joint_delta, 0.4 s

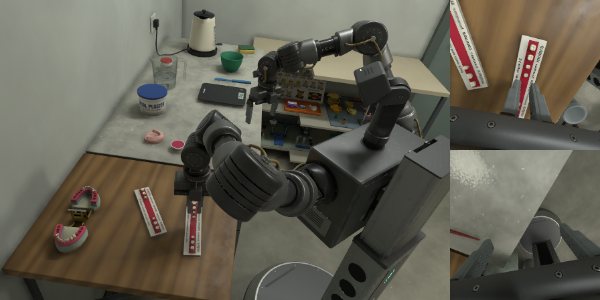R joints 150 -14 -130 90 -28 57 -155, 453 60 121, 0 0 -100, 0 -100 0, 110. L joints 25 132 -14 142 -67 35 102, 230 483 63, 0 0 -100, -55 -84 0, 16. Torso joints 570. Base. Camera -297 838 774, 61 -51 -61, -58 -81 10

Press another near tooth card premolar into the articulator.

R500502500503500498500500 L473500454522552438516500 B500500500
